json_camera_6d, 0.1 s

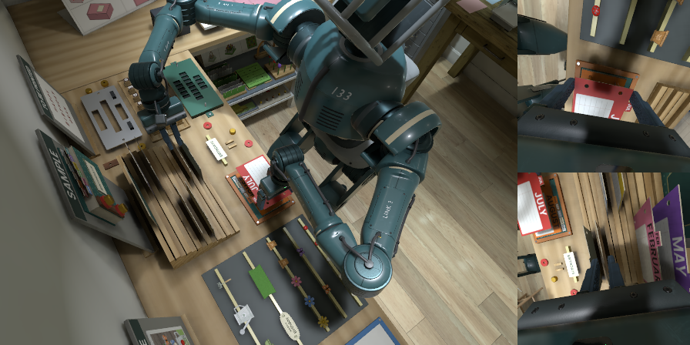R -238 -83 924, 14 70 70, -84 46 -29, 16. L 51 71 961, -9 50 86, -83 44 -34, 100. Base. Camera 936, 9 -49 -87
{"right": {"position": [-0.238, -0.083, 0.924], "rotation": [0.528, 0.547, -0.650, -0.837, 0.464, -0.289], "gripper": 0.016}, "left": {"position": [0.051, 0.071, 0.961], "rotation": [0.544, 0.750, -0.376, -0.834, 0.437, -0.336], "gripper": 0.100}, "base": [0.000, 0.000, 0.000]}

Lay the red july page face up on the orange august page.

{"right": {"position": [-0.237, -0.081, 0.931], "rotation": [0.527, 0.547, -0.650, -0.837, 0.464, -0.289], "gripper": 0.016}, "left": {"position": [0.050, 0.072, 0.964], "rotation": [0.543, 0.755, -0.368, -0.835, 0.437, -0.336], "gripper": 0.096}, "base": [0.000, 0.000, 0.000]}
